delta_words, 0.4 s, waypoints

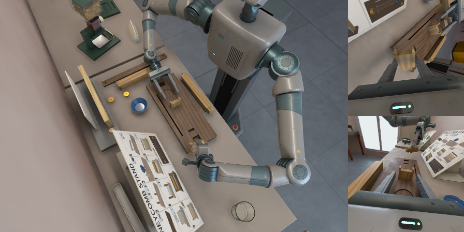R -5 1089 650, 48 26 -84, -87 1 -50, 73. L 130 1056 321, -5 80 60, -2 -60 80, 60. Base. Camera 1178, 1 91 42, 100 -1 0

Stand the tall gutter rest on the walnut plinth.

R right 0 L left 5 up 4 away 48 tipaway 5 cw 15 tipleft 25 close 10
